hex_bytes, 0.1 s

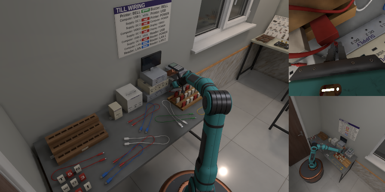R 218 965 1232, -59 77 26, -72 -35 -59, 11. Camera 1807, 0 64 77, 100 0 0

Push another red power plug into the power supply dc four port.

7FF8018077F680680FEB9
